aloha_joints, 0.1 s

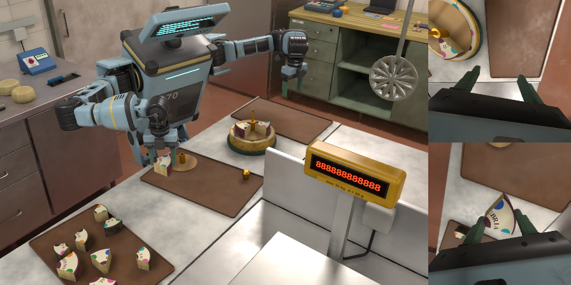R joints 121 59 -89 108 97 -97 87, 467 -310 164, 0 0 -100, 61 79 0, 64. L joints 125 71 -85 110 101 -105 40, 427 384 212, 0 0 -100, 1 100 0, 81. Torso joints 445. Base. Camera 1514 -895 1003, -66 52 -54, 62 79 -1
[2.185, 1.234, -1.481, 1.922, 1.756, -1.829, 0.704, 0.74, 2.111, 1.030, -1.554, 1.886, 1.689, -1.689, 1.519, 0.58, 0.445, 0.000, 0.000, 0.000]

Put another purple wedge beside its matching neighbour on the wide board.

[2.185, 1.235, -1.481, 1.922, 1.756, -1.829, 0.703, 0.74, 2.093, 0.881, -1.534, 1.877, 1.694, -1.682, 1.642, 0.54, 0.445, 0.000, 0.000, 0.000]
